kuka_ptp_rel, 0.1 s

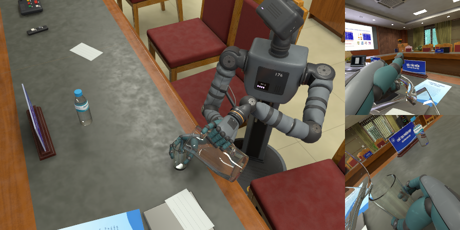R joints 17 12 -24 113 -51 -91 134, 519 -261 54, 92 -18 -34, -19 -98 0, 42, tips 14 12 124, 23 69 126, 8 70 126, -10 42 56, -22 42 51. L joints 77 3 -65 93 6 -70 96, 560 -158 229, 55 -58 -60, -81 -19 -56, 0, tips 54 -100 78, 22 -39 59, 5 -41 53, -12 -43 55, -29 -45 61. Torso joints 555. Camera 1260 13 1101, -65 -26 -72, -36 93 -1

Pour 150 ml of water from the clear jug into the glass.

R: GRIP(27.4)
